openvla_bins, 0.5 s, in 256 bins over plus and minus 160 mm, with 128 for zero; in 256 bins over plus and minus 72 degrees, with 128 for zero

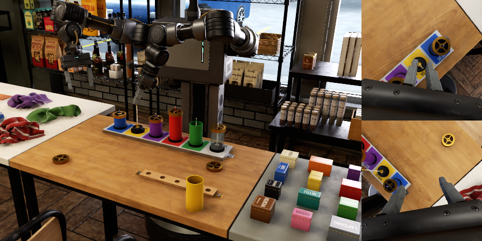R -396 -141 1492, 18 98 5, -87 19 -46, 73. L -183 -81 1536, -43 86 29, -15 -38 91, 18. Base. Camera 669, 1 -92 -38

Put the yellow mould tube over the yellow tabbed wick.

115 196 86 128 159 141 170 157 150 60 127 113 128 158 128 128 128
